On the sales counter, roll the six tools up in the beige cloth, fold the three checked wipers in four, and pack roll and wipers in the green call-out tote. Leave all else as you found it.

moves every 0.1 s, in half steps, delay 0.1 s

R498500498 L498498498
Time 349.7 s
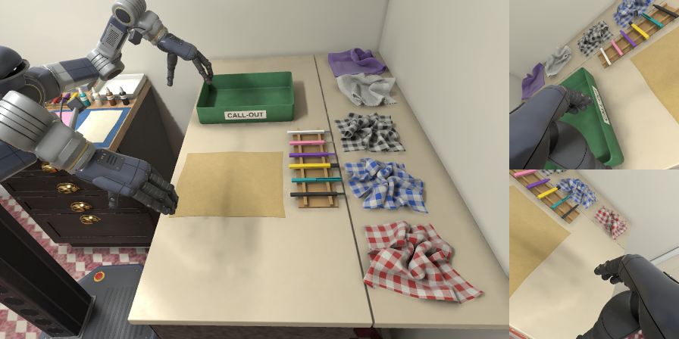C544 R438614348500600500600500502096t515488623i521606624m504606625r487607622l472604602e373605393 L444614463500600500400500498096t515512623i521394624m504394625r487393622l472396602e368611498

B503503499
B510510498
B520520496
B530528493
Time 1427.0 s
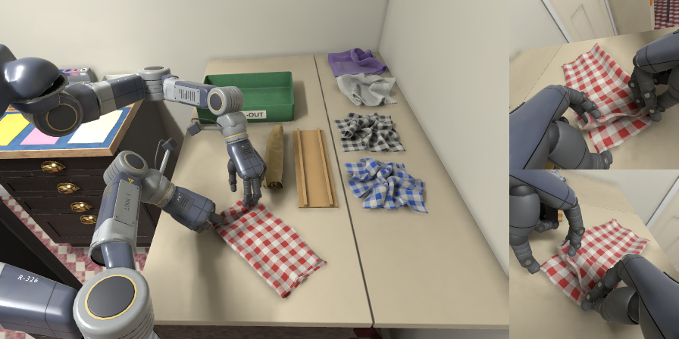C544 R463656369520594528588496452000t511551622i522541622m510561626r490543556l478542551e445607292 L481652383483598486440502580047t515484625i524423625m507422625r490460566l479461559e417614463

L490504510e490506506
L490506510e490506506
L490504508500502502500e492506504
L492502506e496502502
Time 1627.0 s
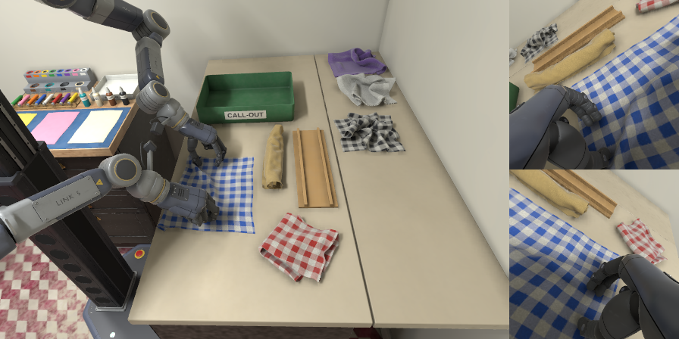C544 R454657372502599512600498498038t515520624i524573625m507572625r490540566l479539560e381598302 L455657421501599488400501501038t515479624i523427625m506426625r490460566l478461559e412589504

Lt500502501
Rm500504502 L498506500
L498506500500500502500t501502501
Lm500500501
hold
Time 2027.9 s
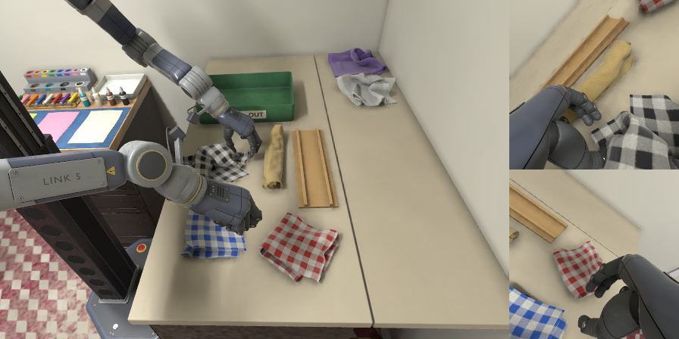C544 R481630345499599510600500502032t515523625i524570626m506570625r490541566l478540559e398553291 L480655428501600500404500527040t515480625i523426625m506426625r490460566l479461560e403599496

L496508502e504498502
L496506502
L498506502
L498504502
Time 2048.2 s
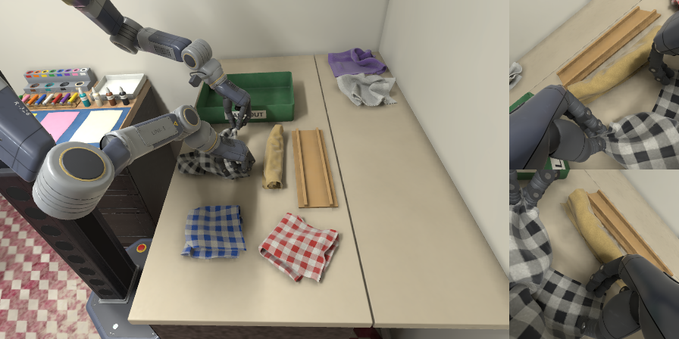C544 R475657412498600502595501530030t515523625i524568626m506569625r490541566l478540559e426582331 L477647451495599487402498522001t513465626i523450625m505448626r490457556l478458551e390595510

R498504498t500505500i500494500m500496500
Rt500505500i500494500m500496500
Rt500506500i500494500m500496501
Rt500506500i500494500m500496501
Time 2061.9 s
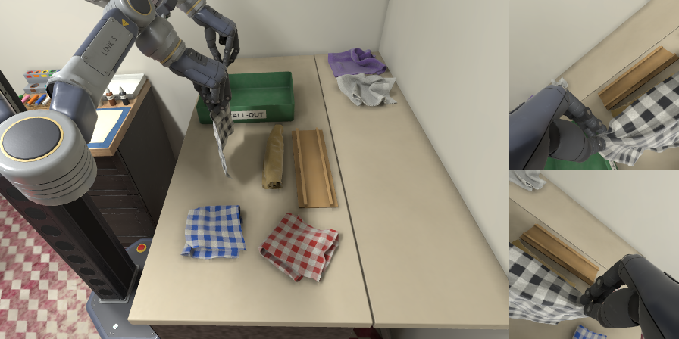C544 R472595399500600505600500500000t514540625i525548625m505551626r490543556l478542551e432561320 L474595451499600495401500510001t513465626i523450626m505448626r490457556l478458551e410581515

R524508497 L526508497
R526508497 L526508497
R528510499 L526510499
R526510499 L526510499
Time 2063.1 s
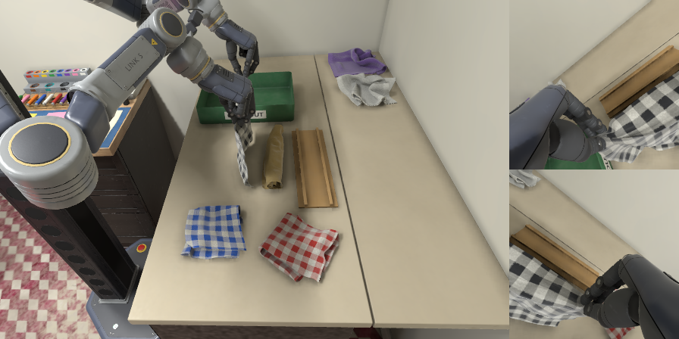C544 R483605398501600505600499500000t514540625i525548625m505551626r490543556l478542551e431564321 L486605451500600495400501510001t513465626i523450626m505448626r490457556l478458551e412583512

R488518500 L488518500
R486516499 L486518501e486506503
R482516499 L482518501
R480518499 L480516501
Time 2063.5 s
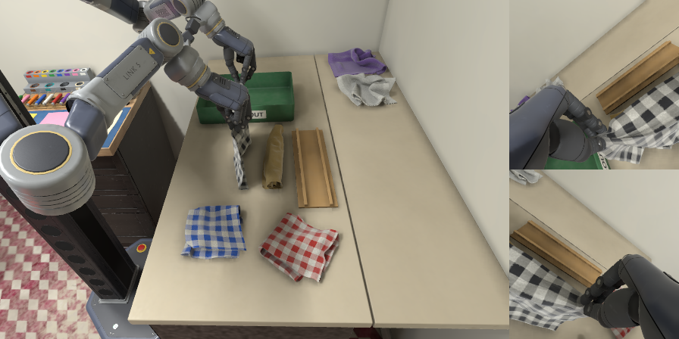C544 R481609398501600505600499500000t514540625i524548625m505551626r490543556l478542551e430567320 L483609451500600495400501509001t513465626i523450626m505448626r490457556l478458551e408585513

R478518501 L478516499
R478516501 L478516499
R478516501 L478516501
R480516499 L478518501
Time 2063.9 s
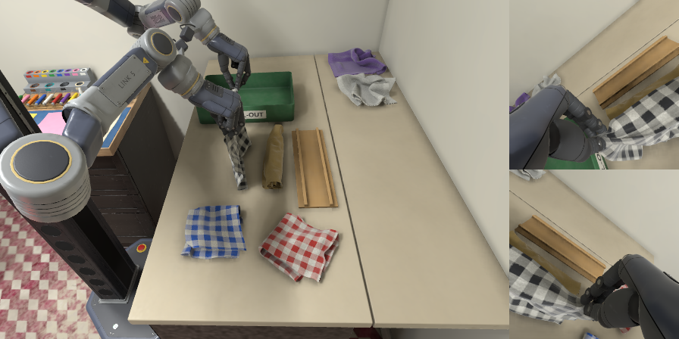C544 R476613399501600505600499500000t514540625i525548625m505551626r490543556l478542551e428570320 L479613451500600495400501509001t513465626i523450626m505448626r490457556l478458551e403588513

R478518499e494504496 L480518501
R478518501 L478516499
R478516501 L478516499
R478516499 L478516501
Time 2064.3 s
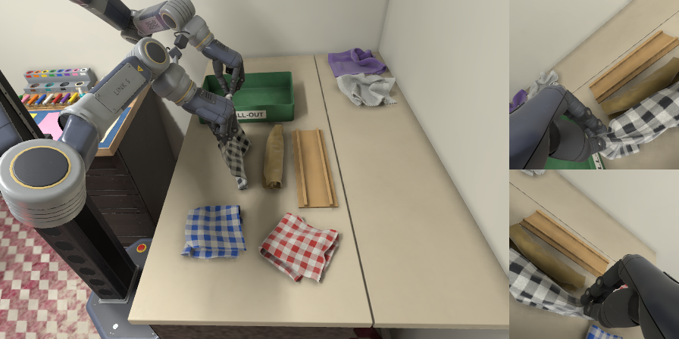C544 R473616399501600505600499500000t514540625i525548625m505551626r490543556l478542551e426571319 L475616451500600495400501509001t513465626i523450626m505448626r490457556l478458551e399590512

R478518499 L478516501
R478516501 L476516499
R478516501 L478518499
R478516501 L478518501
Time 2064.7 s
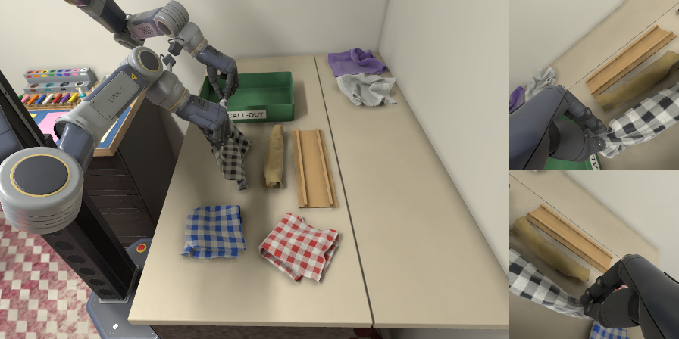C544 R468621399501600505600499500000t514540625i525548625m505551626r490543556l478542551e424574319 L470621451500600495400501509001t513465626i523450626m505448626r490457556l478458551e391593511

R476516501 L478516501
R478516499 L476516501
R478518499 L476516501
R478516501 L478516499
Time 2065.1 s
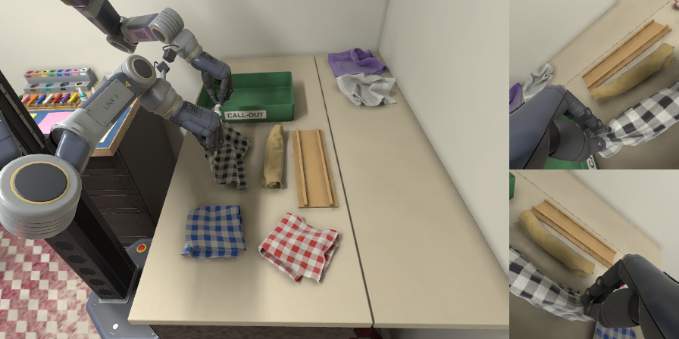C544 R464624399501600505600499500000t514540625i525548625m505551626r490543556l478542551e422577319 L466624452500600495400501509001t513465626i523450626m505448626r490457556l478458551e386594511

R476516501e496504500 L478516499
R478516501 L478516501
R478516501 L478516501
R476516501 L476516501
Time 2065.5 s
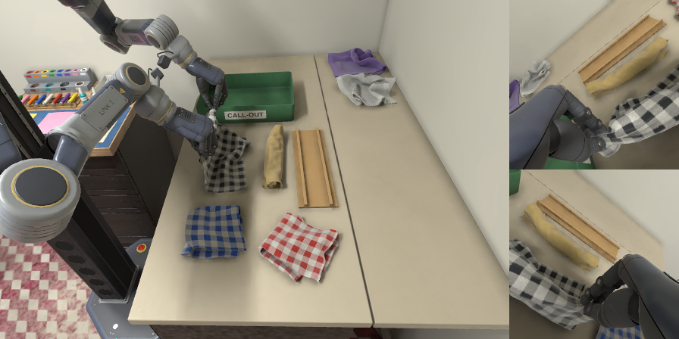C544 R458629400501600505600499500000t514540625i525548625m505551626r490543556l478542551e420579319 L461629452500600495400501509001t513465626i523450626m505448626r490457556l478458551e380594512

R478516499 L476516501
R480516499 L478514501
R480514501 L480514499
R482514501 L482514499
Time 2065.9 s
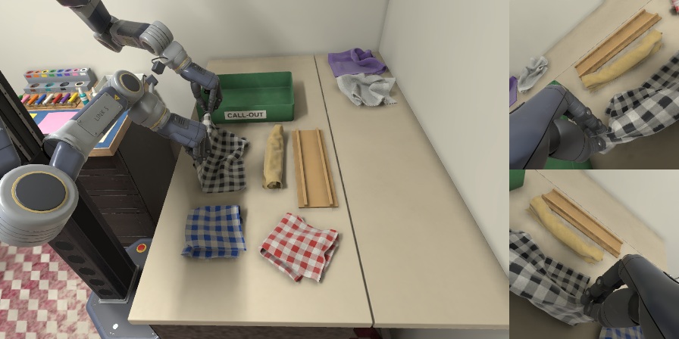C544 R455632400501600505600499500000t514540625i525548625m505551626r490543556l478542551e418580318 L457632452500600495400501509001t513465626i523450626m505448626r490457556l478458551e376593513

R484514499 L484514499
R486512499 L486512499e496488510
R486512499 L486512501e501484516
R486512499 L486512499e503486516
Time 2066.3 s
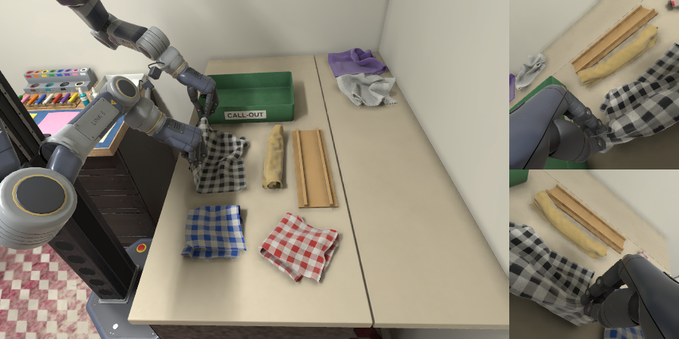C544 R452635400501600505600499500000t514540625i525548625m505551626r490543556l478542551e416582318 L454635452500600495400501509001t513465626i523450626m505448626r490457556l478458551e374592515

R486512501 L486512499e503488514
R486512501 L486512499e503486514
R486512499 L486512499e503486514
R488510500 L486510499e506486512
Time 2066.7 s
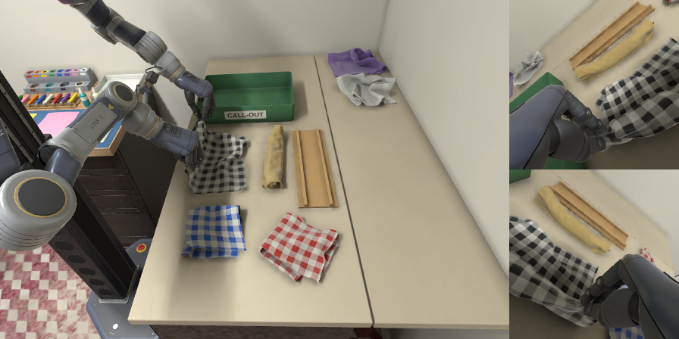C544 R449638400501600505600499500000t514540625i525548625m505551626r490543556l478542551e415583319 L451638452500600495400501509001t513465626i523450626m505448626r490457556l478458551e374588518

R488510500 L488508500e506488512
R490508500 L492506502
L494504500
R496500500
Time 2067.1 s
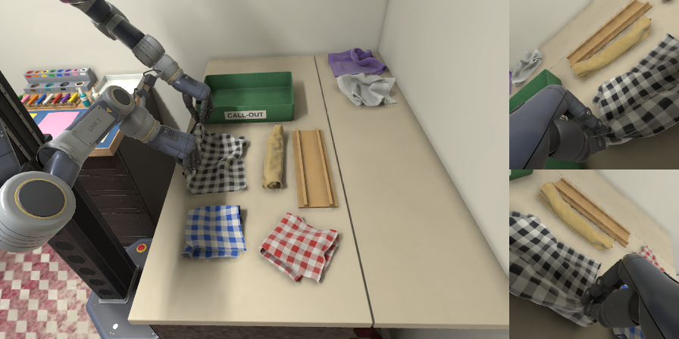C544 R447640400501600505600499500000t514540625i525548625m505551626r490543556l478542551e414584319 L449640452500600495400501509001t513465626i523450626m505448626r490457556l478458551e375586521

hold
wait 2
R498498498500500502500 L496498500500500502500
R496498500 L494496500500502504500
R494498500500498504500 L492494502500502506500
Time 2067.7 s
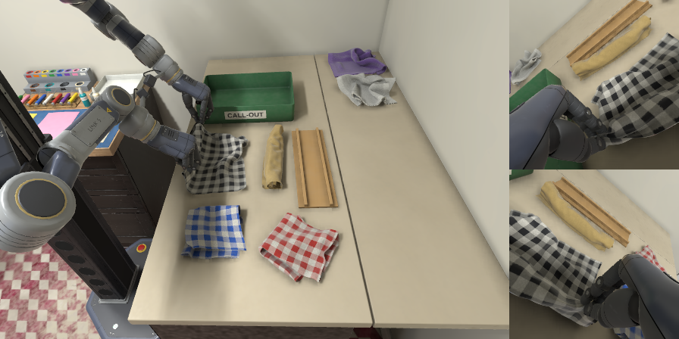C544 R447640400500600505600500500000t514540625i525548625m505551626r490543556l478542551e414584319 L449640452499600495400499510001t513465626i523450626m505448626r490457556l478458551e375586521

R492498502500498508500 L490494502502502508500
R492496500500500510500 L486494501502502510500
R488498500500500512500 L486492501502502512500
R488498502500500512500 L484492503501502514500
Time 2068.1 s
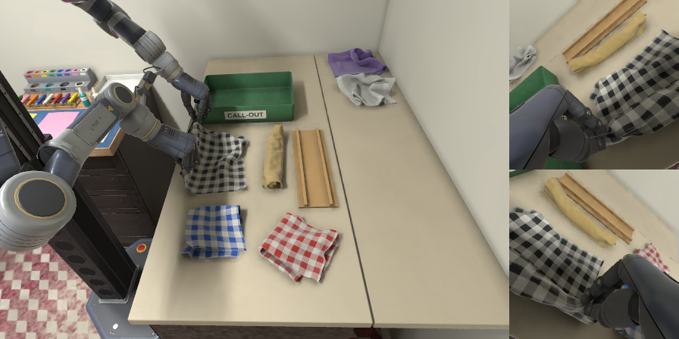C544 R445640400494600505600506500000t514540625i525548625m505551626r490543556l478542551e415584319 L446639453492600495401492511001t513465626i523450626m505448626r490457556l478458551e378584522

R488498502500498512500 L484492503502502512500
R486498501502500512500e508496502 L484494501502502510500
R486498501502502512500e506498502 L482494501502502510500
R488498502500502512500 L482494501502502510500
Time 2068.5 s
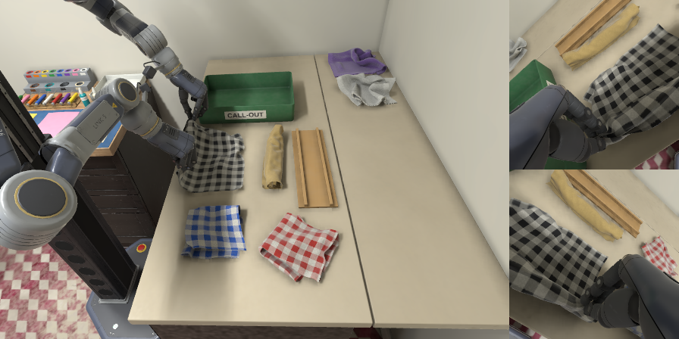C544 R442639401484599505599516500000t514540625i525548625m505551626r490543556l478542551e416584319 L443637454483598497402483512001t513465626i523450625m505448626r490457556l478458551e380583523

R488500502500502510500 L482496501502502508500
R488502502500502508500 L484498501500502506500
R490500500500502506500 L486498501500502506500
R494500500 L490498502
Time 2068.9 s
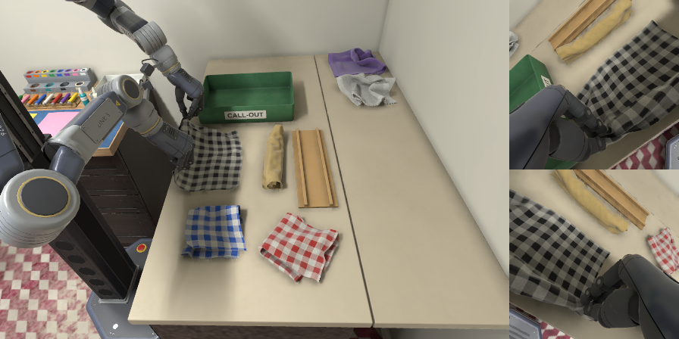C544 R440639401478597505597522499000t514541625i525548625m505551626r490543556l478542551e416584320 L440637454478597497403478514001t513465626i523450625m505448626r490457556l478458551e380582524

R496500500500500502500 L492498500502500504500
R496500500
L498500498500500500500
hold
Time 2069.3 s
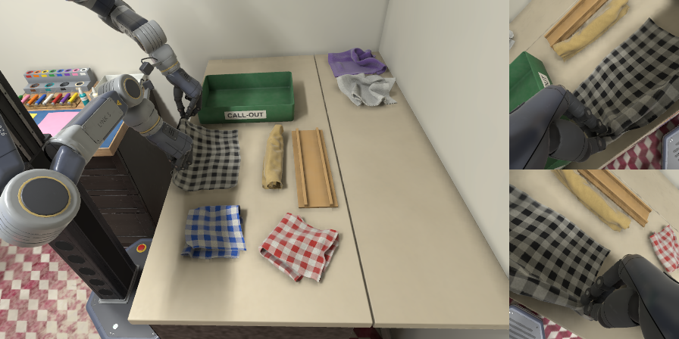C544 R439639401476597505597524499000t514541625i525548625m505551626r490543556l478542551e416585321 L438636454475597498404475514001t513465626i523450625m505448626r490457556l478458551e381582524

hold
hold
R498500500500500498500 L498500500
R500504500 L498502500500500498500
R500506502502498496500 L498508500500500496500
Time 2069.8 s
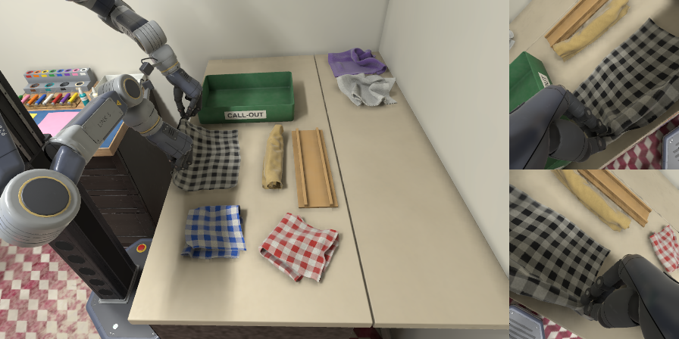C544 R439640401476597505597524499000t514541625i525548625m505551626r490543556l478542551e416585321 L438637454475597498404475514001t513465626i523450625m505448626r490457556l478458551e381582524

R502508502502498492500 L500510502498498496500
R504508502500498492500 L500512502498498496500
R506508504500496492500 L500514502500498494500
R508508504500496490500 L502514502500496494500
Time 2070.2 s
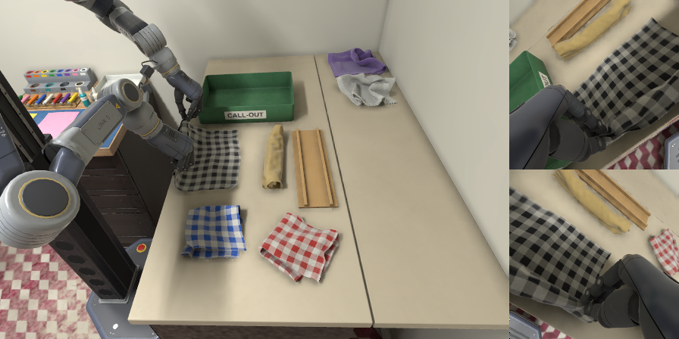C544 R440641402480598505598520500000t514541625i525548625m505551626r490543556l478542551e415585321 L439639455478597497403478513001t513465626i523450625m505448626r490457556l478458551e378582524

R512506502500498490500 L504514502498496494500
R514502501500498490500 L506512504498498492500
R514502501500498492500 L508508504500498492500
R514500501500500492500 L512504502500496490500
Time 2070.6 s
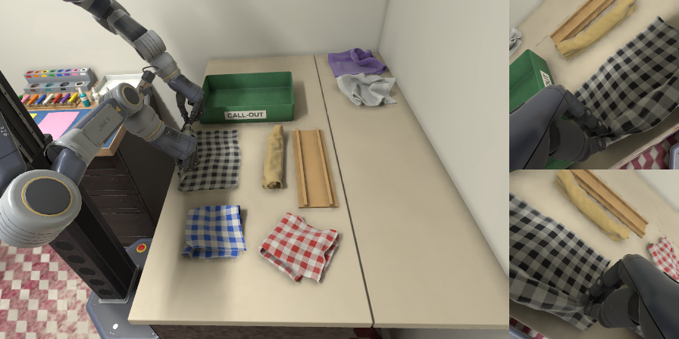C544 R444643403488599505599512503000t514541625i525548625m505551626r490543556l478542551e415585321 L441642456484599496402484511001t513465626i523450625m505448626r490457556l478458551e375583524

R516500503500500490500 L516502503498496490500
R516502503500498490500 L516502503498498490500e500498500
R516502501500498492500 L516502503500498490500e508494504
R514502501500498492500 L516502503500498490500e508494504
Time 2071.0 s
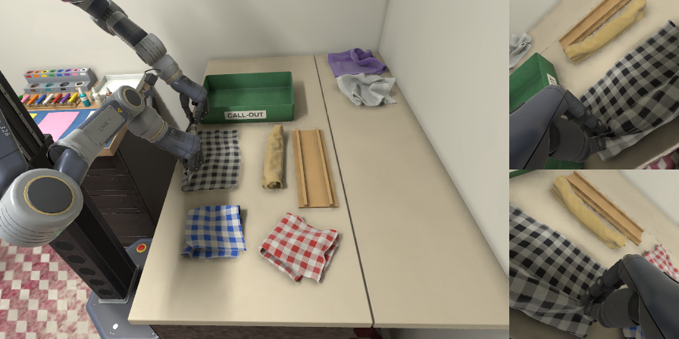C544 R448643404494600505600506504000t514541625i525548625m505551626r490543556l478542551e416585321 L444643456490599495401490509001t513465626i523450626m505448626r490457556l478458551e374583523

R514502501500500492500 L514502503498498490500e506496502
R514504499500500492500 L514502503498496492500e502502500
R512504498500500492500 L514504501500498492500
R512504498500500492500 L514504501500498490500
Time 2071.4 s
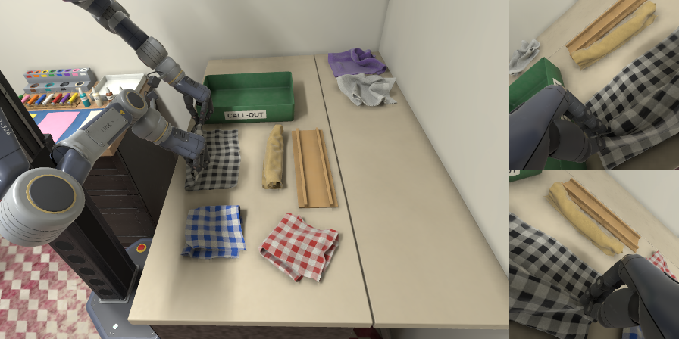C544 R452644404500600505600500504000t514541625i524548625m505551626r490543556l478542551e416585322 L449644457498600495400498507001t513465626i523450626m505448626r490457556l478458551e375583524

R512506500502498492500e504496500 L512504500498498492500
R512506500502498492500 L512504500498498492500e500502496
R512504500500500492500 L514506501500498492500e506500498
R512504500500500494500 L512506500500500492500e510500500
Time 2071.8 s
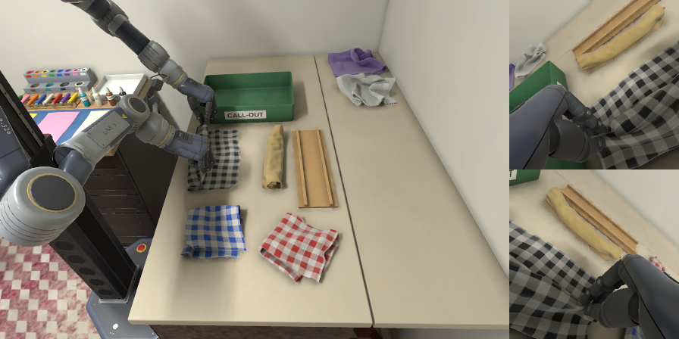C544 R455646404505600506600494505000t514541625i524548625m505551626r490543556l478542551e416585322 L452645457503600494400504505001t513465626i523450626m505447626r490457556l478458551e374583523

R512506498500500494500 L512506500500500492500e508500500
R512506498500500494500 L512506500500498492500e502504496
R508506500500500494500 L510506498498498492500
R506508498500500494500 L508506498
